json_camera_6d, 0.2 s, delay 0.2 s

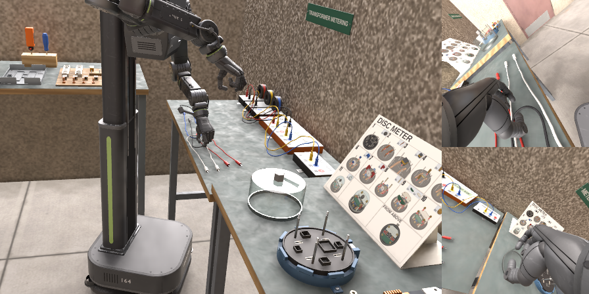R 32 -174 1339, -8 91 40, 100 7 5, 12, tips 14 22 91, 14 57 92, 5 37 62, -8 34 55, -18 33 50. L -80 -7 1772, -9 91 40, -45 -40 80, 14, tips 14 -21 90, 14 -58 92, 5 -36 63, -8 -34 56, -18 -33 50. Base. Camera 731, 8 -91 -40
{"right": {"position": [0.032, -0.174, 1.339], "rotation": [-0.015, -0.407, 0.913, 0.997, 0.067, 0.046], "gripper": 0.012, "thumb": [0.014, 0.022, 0.091], "index": [0.014, 0.057, 0.092], "middle": [0.005, 0.037, 0.062], "ring": [-0.008, 0.034, 0.055], "little": [-0.018, 0.033, 0.050]}, "left": {"position": [-0.080, -0.007, 1.772], "rotation": [-0.889, 0.114, -0.443, -0.449, -0.398, 0.800], "gripper": 0.014, "thumb": [0.014, -0.021, 0.090], "index": [0.014, -0.058, 0.092], "middle": [0.005, -0.036, 0.063], "ring": [-0.008, -0.034, 0.056], "little": [-0.018, -0.033, 0.050]}, "base": [0.000, 0.000, 0.000]}

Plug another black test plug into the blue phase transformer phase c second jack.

{"right": {"position": [0.032, -0.174, 1.339], "rotation": [-0.015, -0.408, 0.913, 0.997, 0.067, 0.046], "gripper": 0.012, "thumb": [0.014, 0.021, 0.091], "index": [0.015, 0.057, 0.092], "middle": [0.005, 0.037, 0.062], "ring": [-0.008, 0.033, 0.055], "little": [-0.018, 0.033, 0.050]}, "left": {"position": [-0.083, 0.011, 1.781], "rotation": [-0.889, 0.115, -0.442, -0.449, -0.397, 0.800], "gripper": 0.014, "thumb": [0.015, -0.020, 0.090], "index": [0.014, -0.058, 0.092], "middle": [0.005, -0.036, 0.062], "ring": [-0.008, -0.034, 0.056], "little": [-0.018, -0.033, 0.050]}, "base": [0.000, 0.000, 0.000]}
